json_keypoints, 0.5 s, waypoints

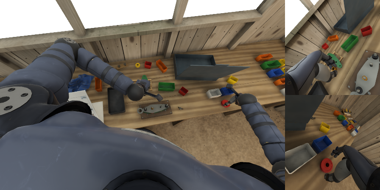R 549 -463 898, 0 0 -100, 76 -65 0, 66, tips 15 6 124, 24 87 125, 6 87 126, -10 40 65, -22 38 59. L 381 98 994, 0 0 -100, -100 -3 0, 8, tips 15 -34 124, 23 -57 125, 6 -57 125, -10 -42 56, -22 -41 51. Base. Head 20 66. Camera 107 20 1588, 38 14 -91, 33 -94 0
{"right": {"points": [549.1, -463.1, 1017.9, 516.6, -435.2, 897.8, 582.0, -491.0, 898.0], "thumb": [15.0, 6.3, 124.3], "index": [23.7, 87.1, 125.2], "middle": [6.1, 87.4, 125.5], "ring": [-9.9, 39.7, 65.5], "little": [-21.6, 38.5, 59.2]}, "left": {"points": [381.3, 98.1, 1114.1, 367.1, 97.8, 994.1, 395.3, 98.5, 994.1], "thumb": [15.3, -33.5, 123.8], "index": [23.2, -56.5, 125.0], "middle": [5.9, -57.0, 125.0], "ring": [-10.5, -42.1, 56.2], "little": [-21.8, -41.4, 51.3]}, "base": [0.0, 0.0, 0.000], "head": [0.340, 1.150]}

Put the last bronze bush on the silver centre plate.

{"right": {"points": [548.8, -462.7, 1017.9, 516.2, -434.7, 897.9, 582.0, -490.8, 898.0], "thumb": [15.0, 6.0, 124.3], "index": [23.6, 87.3, 125.2], "middle": [6.0, 87.5, 125.5], "ring": [-9.9, 39.7, 65.4], "little": [-21.3, 38.5, 59.2]}, "left": {"points": [357.3, -8.0, 1105.8, 347.5, -7.1, 985.8, 367.3, -10.2, 985.8], "thumb": [14.3, -43.5, 120.8], "index": [22.3, -51.8, 123.3], "middle": [5.7, -52.3, 123.1], "ring": [-10.7, -42.4, 55.9], "little": [-21.3, -41.4, 51.3]}}
